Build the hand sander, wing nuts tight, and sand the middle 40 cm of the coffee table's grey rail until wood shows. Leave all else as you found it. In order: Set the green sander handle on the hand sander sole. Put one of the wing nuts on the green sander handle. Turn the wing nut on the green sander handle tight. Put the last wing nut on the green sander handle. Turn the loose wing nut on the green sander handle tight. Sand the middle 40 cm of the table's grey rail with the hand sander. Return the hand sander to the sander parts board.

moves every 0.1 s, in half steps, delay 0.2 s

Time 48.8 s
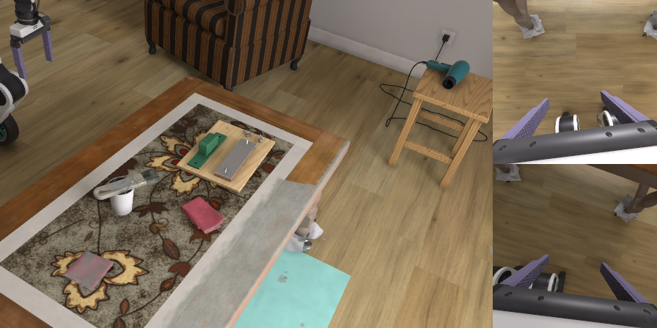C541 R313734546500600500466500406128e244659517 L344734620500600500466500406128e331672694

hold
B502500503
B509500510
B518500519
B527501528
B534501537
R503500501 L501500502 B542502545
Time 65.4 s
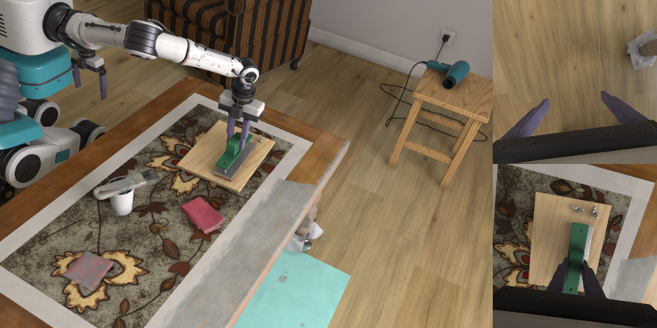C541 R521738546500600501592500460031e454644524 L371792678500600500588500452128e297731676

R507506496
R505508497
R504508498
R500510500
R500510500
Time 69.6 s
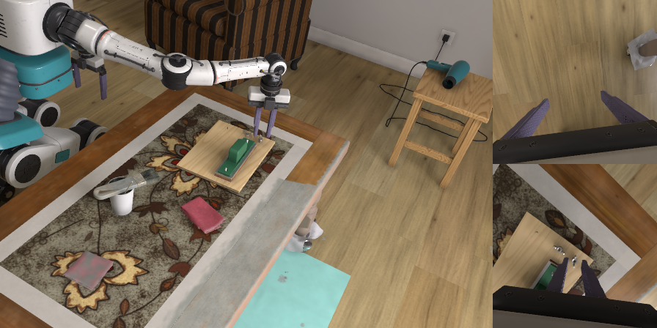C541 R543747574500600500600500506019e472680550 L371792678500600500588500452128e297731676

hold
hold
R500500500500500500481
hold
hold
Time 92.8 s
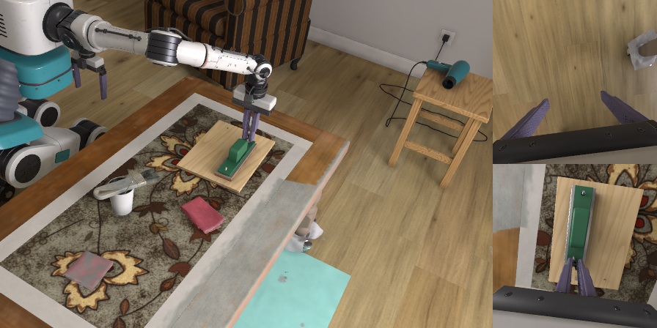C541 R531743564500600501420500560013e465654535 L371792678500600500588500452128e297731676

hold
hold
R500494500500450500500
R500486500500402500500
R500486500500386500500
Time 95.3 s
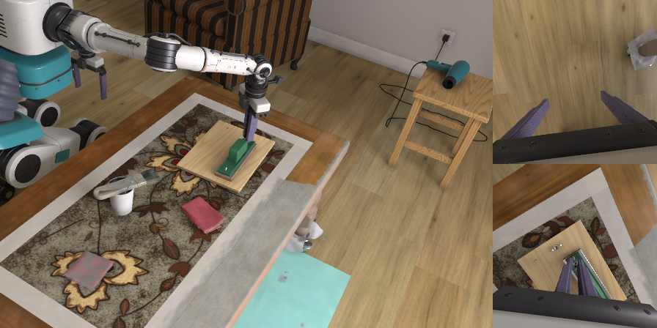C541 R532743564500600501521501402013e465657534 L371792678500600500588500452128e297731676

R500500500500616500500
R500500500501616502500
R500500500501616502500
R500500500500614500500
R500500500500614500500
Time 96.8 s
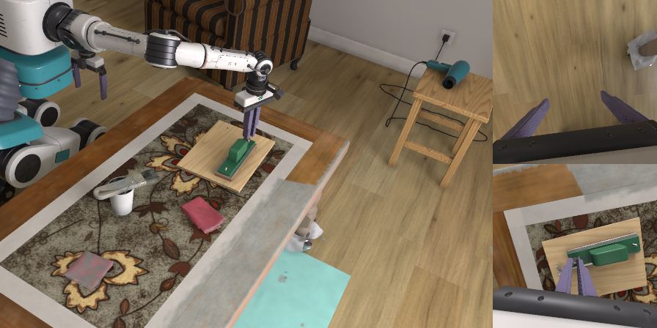C541 R532740564500600501443501418013e465655534 L371792678500600500588500452128e297731676

R499500498500386500500
R500500500499384498500
R500500500499384498500
R500500500500384500500
R500500500500384500500
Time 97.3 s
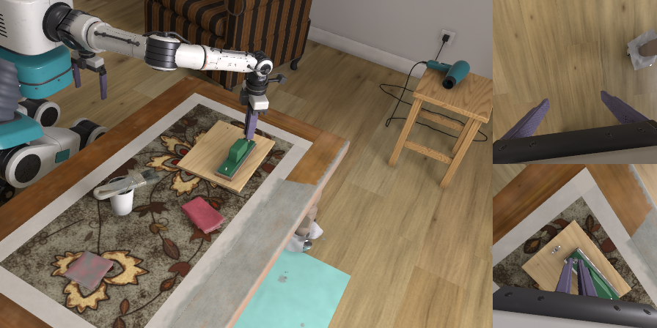C541 R531740564500600500549500413013e465656533 L371792678500600500588500452128e297731676

R500502500499384498500
R500504500499384498500
R500508500500394500500
R500514500500434500500
R500514500
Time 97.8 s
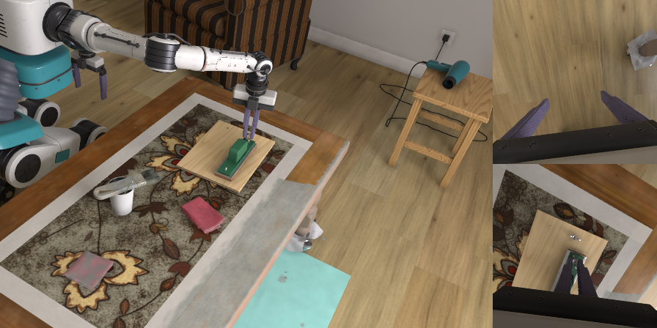C541 R532741564500600500600500502013e465658533 L371792678500600500588500452128e296731676

R500508500
hold
hold
hold
R500500500500544500488
R500500500500588500500
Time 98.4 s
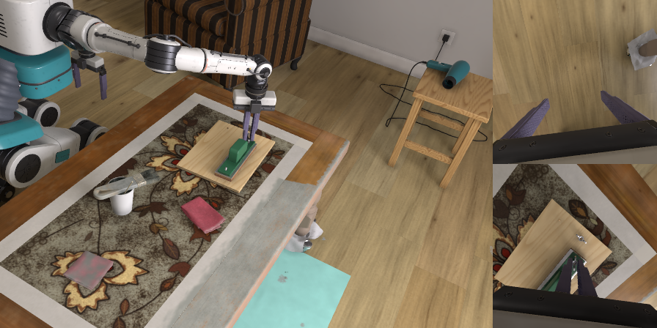C541 R532743564500600500599500512013e465658533 L371792678500600500588500452128e296731676

R500500500501602502500
R500500500501604502500
R500500500500604500500
R500500500500604500500
R500504500501604502500
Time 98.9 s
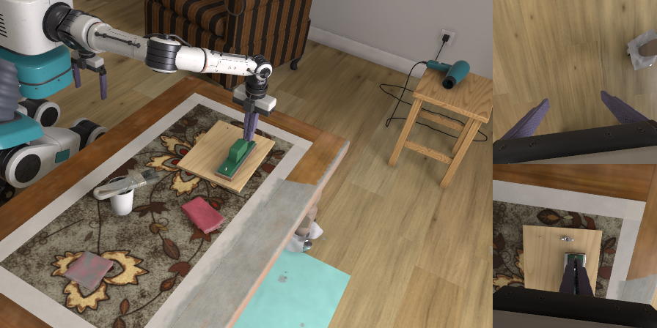C541 R532743564500600501576500435003e465657533 L371792678500600500588500452128e297731676

R500508500501604502500
R500514500500604500500
R500518500499604503500
R500522500501602502500
R498524501500594500500
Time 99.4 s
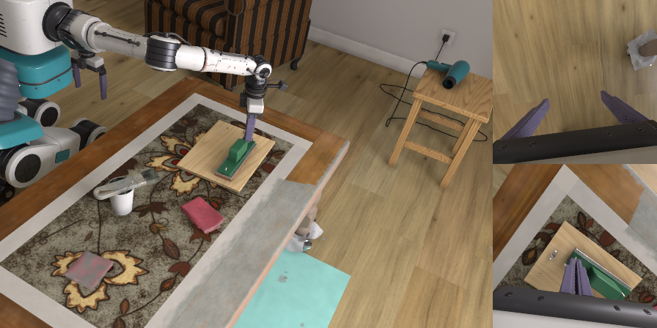C541 R532744564501600501486501401003e465657534 L371792678500600500588500452128e296731676

R500524500499558503500
hold
R498524501500502500500
hold
hold
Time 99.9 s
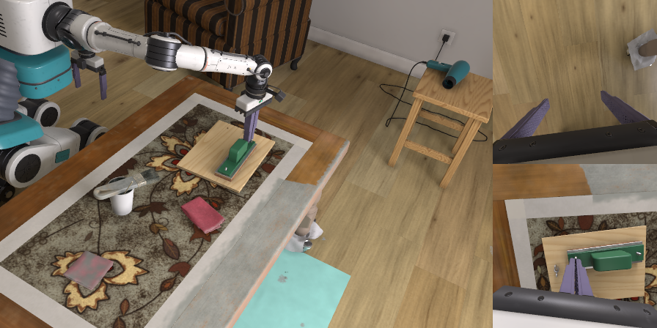C541 R532744564500600500436500424003e465657534 L371792678500600500588500452128e296731676

R498536501500524500500
R498546501501552502500
R498548501499574503500
R498548501499590503500
R498548501501598502500
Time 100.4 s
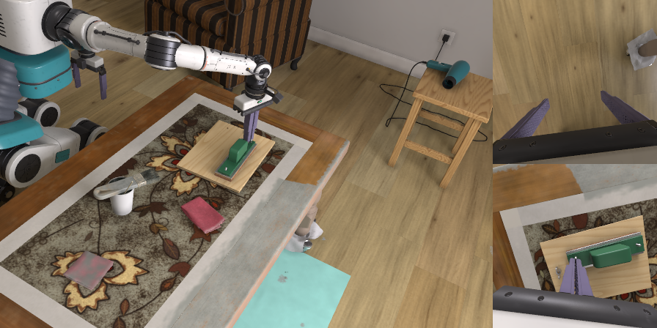C541 R532744564501600501417501444003e466657534 L371792678501600500588499452128e296731676

R498548501501594502500
R498548501501560502500
R499548503501524502500
hold
hold
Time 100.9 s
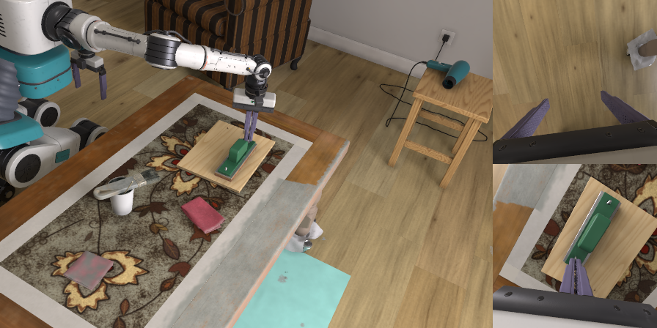C541 R532744564501600500400501510003e466657535 L371792678501600500588499452128e296731676

R499526503501498502500
R501506502501494502523
R501502502500494500500
hold
hold
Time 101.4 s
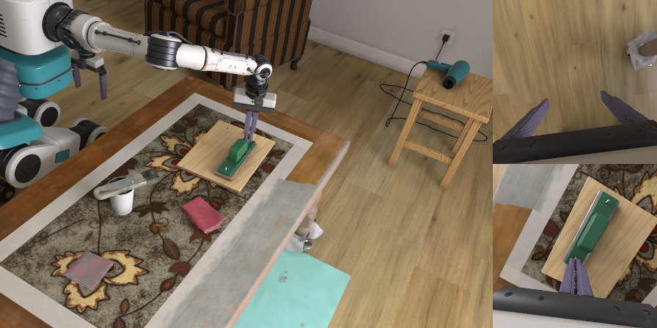C541 R532744564500600500400500508003e465656534 L371792678500600500588500452128e297731676

hold
hold
R500496500
R500478500
R500464504500496500506
R501472531500472500500
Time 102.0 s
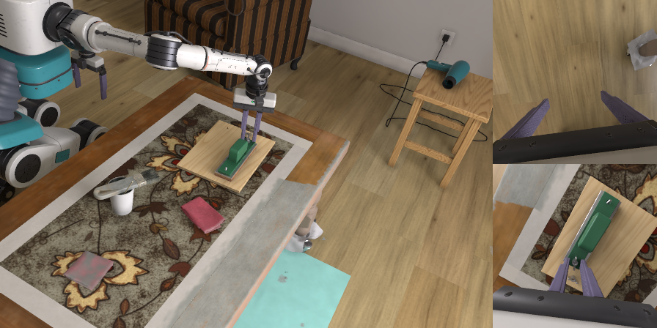C541 R532743564500600500400500507026e465656534 L371792678500600500588500452128e297731676

R501492556500442500500
R501504552500416500500
R501506536500400500500
R503506526500400500500
R503508523500410500500
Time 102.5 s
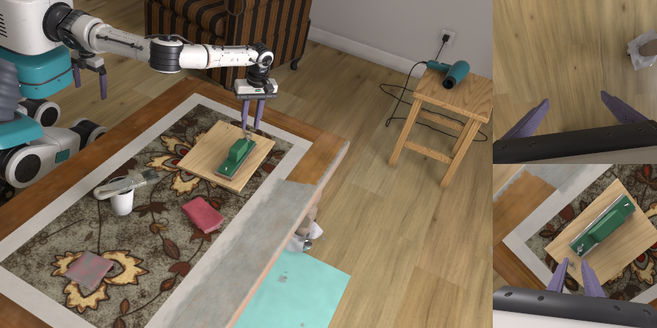C541 R532738574500600500409500458032e468662537 L371792678500600500588500452128e297731676

R502508520500428500500
R500506513500446500500
R501502506500470500500
R499502503500490500500
hold
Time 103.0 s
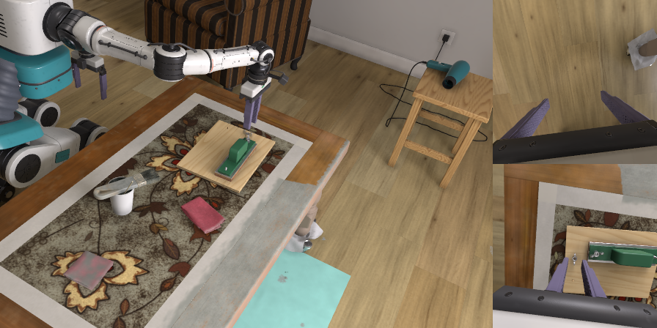C541 R533740579500600501458500409032e469667539 L371792678500600500588500452128e297731676

hold
R500518500500502500487
R498532501500504500500
R498536501
R500530500
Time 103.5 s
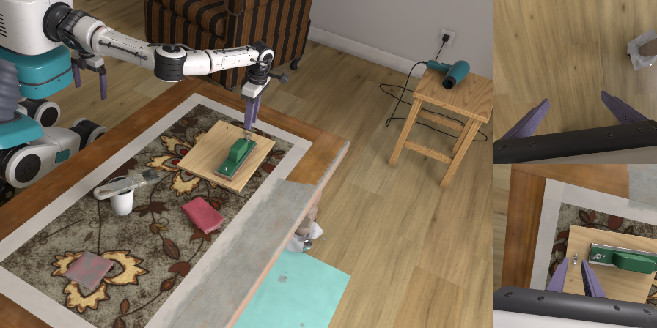C541 R532743580500600500459500409032e469668540 L371792678500600500588500452128e297731676

R500524500
R500514500
R500506500
hold
R500500500500500500481
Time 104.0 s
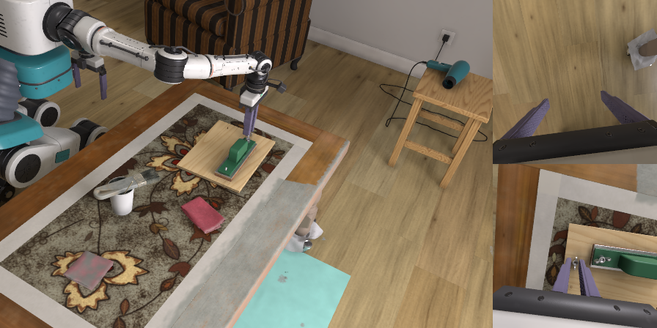C541 R532749580500600500458500409019e469669540 L371792678500600500588500452128e296731676

R500500500
hold
hold
hold
hold
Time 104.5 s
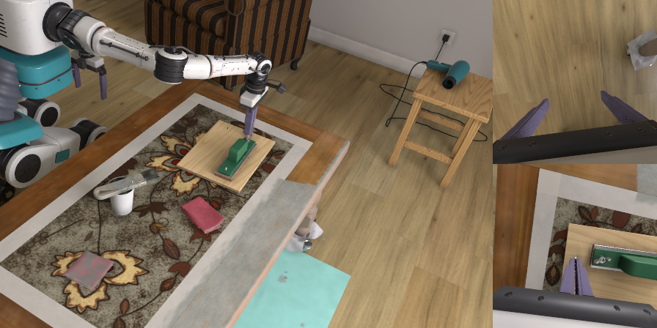C541 R532749580500600500458500409003e469669540 L371792678500600500588500452128e297731676

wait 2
R500480500
R499458498
R494438480
R487428459500496500500
R481426444500478500500
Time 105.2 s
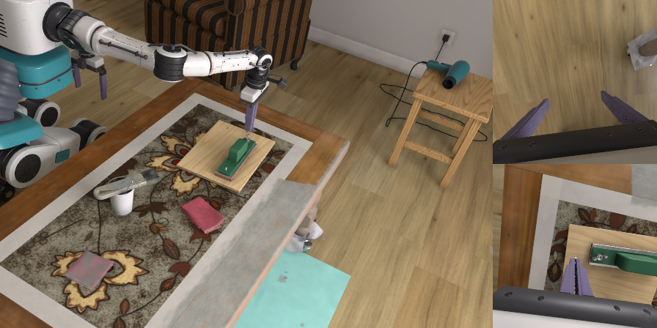C541 R532741578500600500458500409003e468664538 L371792678500600500588500452128e296731676

R477434435500454500500
R476460434500426500500
R476486434498402501500
R478500434498392501500
R479500436498390501500
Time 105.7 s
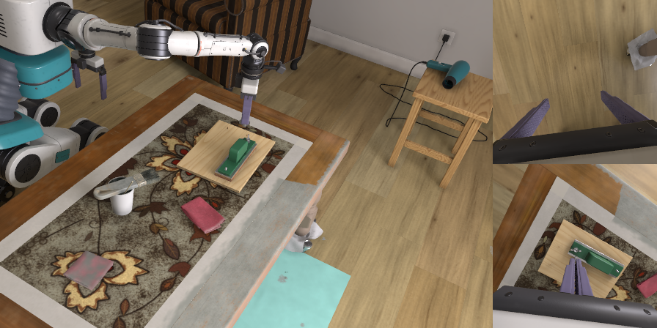C541 R525727561501600501512501401003e458646528 L371792678500600500588500452128e296731676

R477500435498390501500
R477500435500390500500
R479500436500390500500
R480500438497392499500
R479500441497398499500
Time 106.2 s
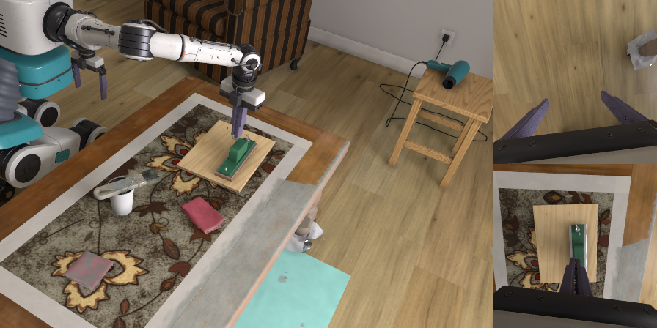C541 R519727543500600501592500462003e449644519 L371792678500600500588500452128e296731676

R480500447500408500500
R485502456500424500500
R489500467500442500500
R493500483498468501500
R497500495
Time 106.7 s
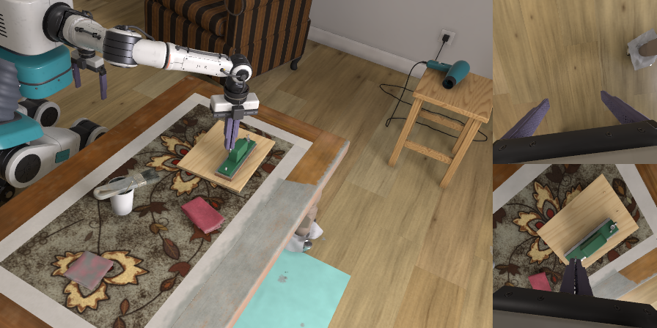C541 R515727529500600501592500539003e443645513 L371792678500600500588500452128e296731676

hold
hold
R504522495
R508542489
R505550493
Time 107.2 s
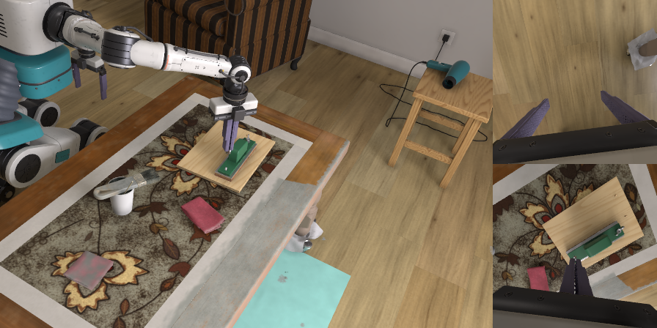C541 R515729528500600500590500543003e443646513 L371792678500600500588500452128e296731676

R501548497
R500538500
R500526500
R500518500
R500514500
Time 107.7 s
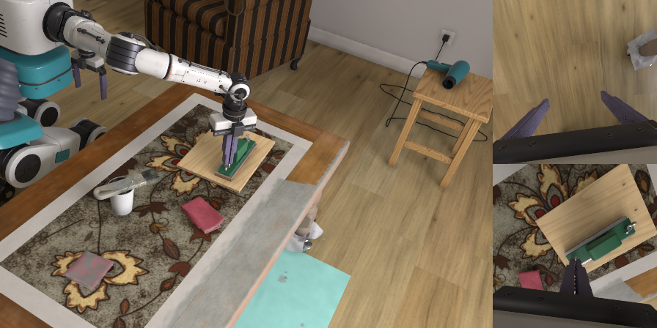C541 R515741527500600500590500543003e445650513 L371792678500600500588500452128e297731676

R501510502
hold
hold
R501504502502546499500
R503506501502594499500e506482511
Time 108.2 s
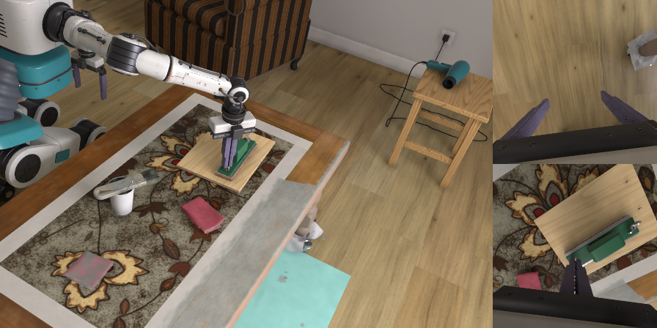C541 R515742527500600500590500543003e446650513 L371792678500600500588500452128e297731676

R503506501500610500500
R503506501501612502500
R503506501501612502500
R503506501500612500500
R503506501500612500500
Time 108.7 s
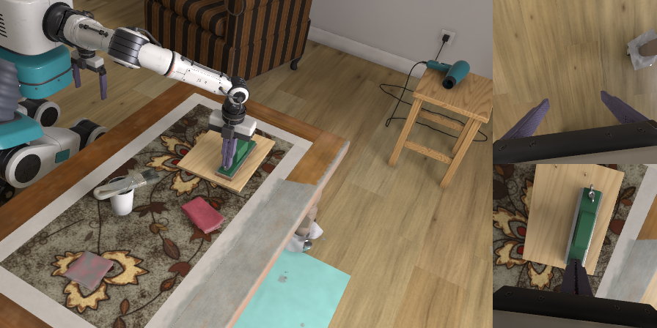C541 R515742527500600500585501448003e447646516 L371792678500600500588500452128e297731676

R503506501500612500500
R503506501500612500500
R503506501500612500500
R502506499500612500500
R502506499500612500500
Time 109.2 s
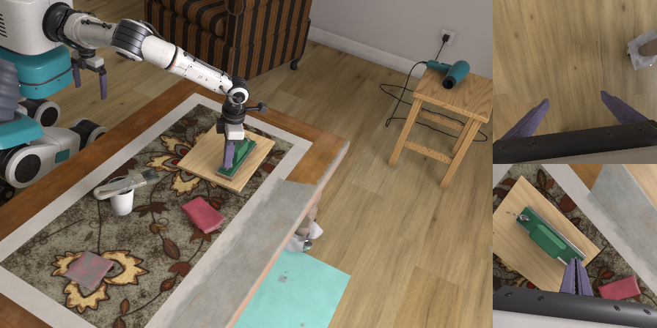C541 R515742527500600500496500400003e448641519 L371792678500600500588500452128e297731676

R502506499500612500500e511482521
R502506499500612500500
R502506499500614500500
R500506500501614502510
R500504500501612502500
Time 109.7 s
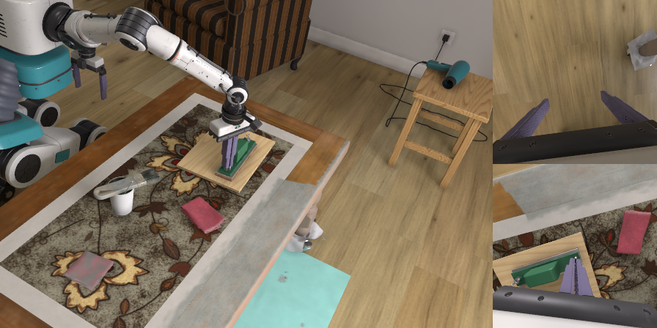C541 R515742527500600500410500456003e451637524 L371792678500600500588500452128e297731676

R501504502500612500500
R501504502500612500500e505494509
R501504502500612500500e501498502
R500502500500612500500
R500500500500596500500
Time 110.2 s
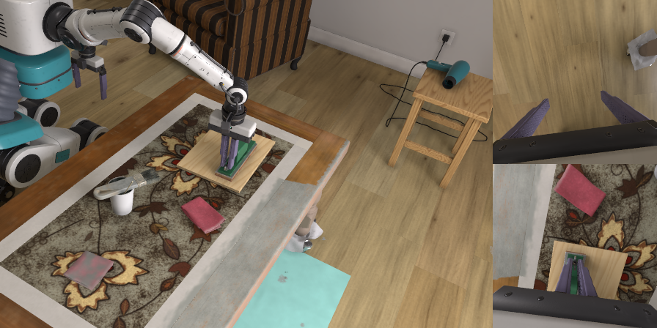C541 R515743527500600501418500558013e452634528 L371792678500600500588500452128e297731676

R500494500500514500500
R500488500500428500497
R500486500500390500500
R500490500500384500500
R500494500500386500500
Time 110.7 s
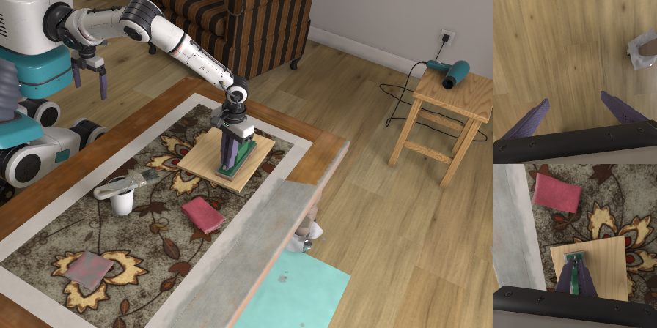C541 R515741527500600501413500549010e451634526 L371792678500600500588500452128e297731676

R500500500500386500500
R500500500499384498500e493516483
R500500500500384500500
R500500500500384500503
R500502500500384500500
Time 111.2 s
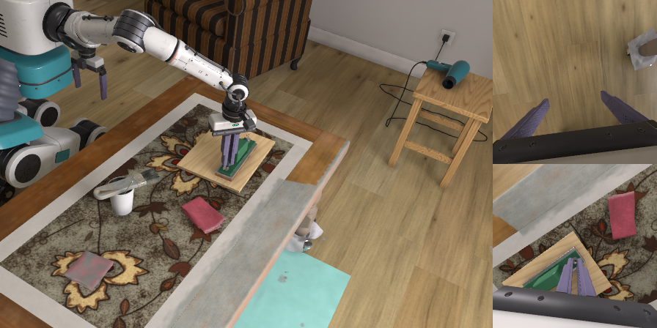C541 R515740527500600500417500444011e448639520 L371792678500600500588500452128e296731676

R500500500500386500500
R500500500500386500500
R500500500500384500500
R500500500500384500500
R500504500499386498500
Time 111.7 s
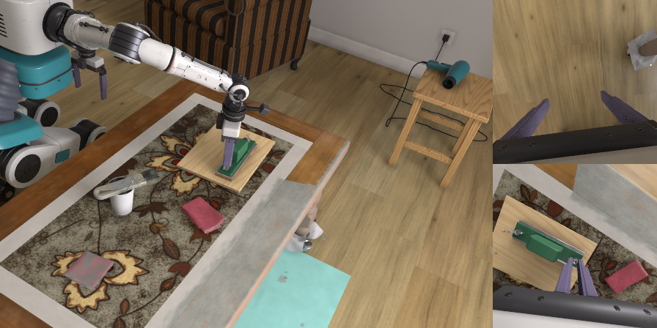C541 R515740527500600501514501401014e446645516 L371792678500600500588500452128e297731676

R500508500499394498500
R500506500500434500500
R500502500500478500500
R500500500500496500500
hold
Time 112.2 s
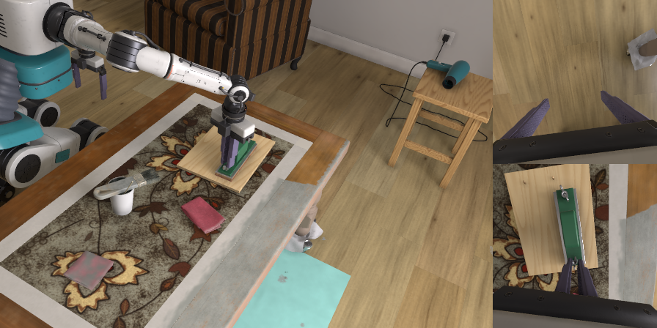C541 R515741527500600500577500436014e446648514 L371792678500600500588500452128e297731676

hold
R500508500500550500500
R500514500500600500500e509484513
R500510500500614500500
R500502500500616500500
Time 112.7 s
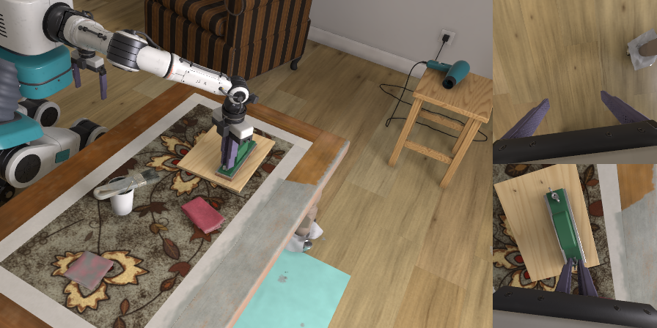C541 R515743527500600500548500412014e447647515 L371792678500600500588500452128e297731676

R500502500501616502497
R500502500501616502509
R500502500500616500500
R500500500500616500500
R500500500501614502500
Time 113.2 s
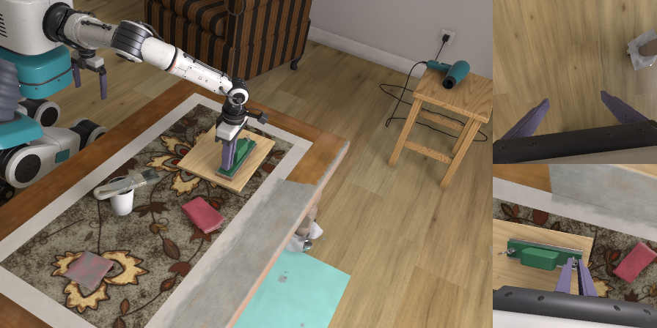C541 R515743527500600500443500418014e448642519 L371792678500600500588500452128e297731676

R500502500501614502500
R501502502500616500500e511478524
R501502502500616500500
R501502502500616500500
R500502500500616500500
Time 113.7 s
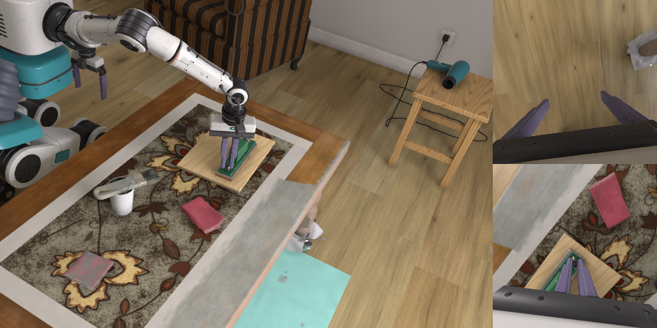C541 R515743527500600501401500515013e451637524 L371792678500600500588500452128e297731676

R501502502500614500500
R501500502500598500500
R501494502500518500500
R500488500500430500500
R499486498500390500500
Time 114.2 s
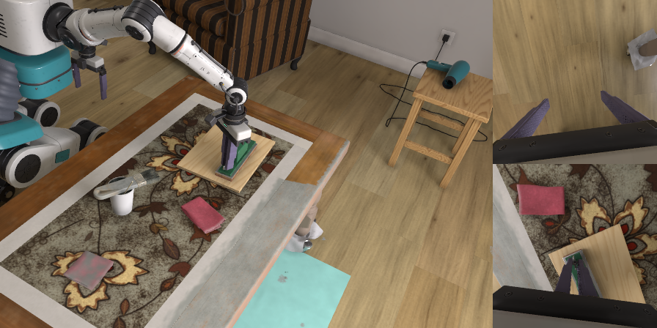C541 R515742527500600500441500581013e453633529 L371792678500600500588500452128e297731676

R499490498500384500500e489510479
R500494500500386500500
R500498500500386500500
R500502500500384500500
R499500498499384498500
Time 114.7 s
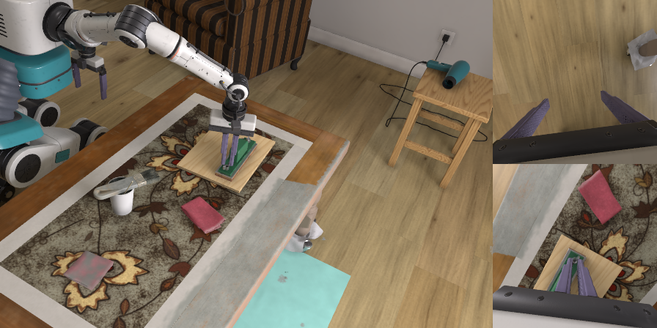C541 R515740527500600501401500486013e449637522 L371792678500600500588500452128e296731676

R499500498500384500500
R500500500500384500500
R501502502500386500500
R500500500499386498500
R499500498499384498500
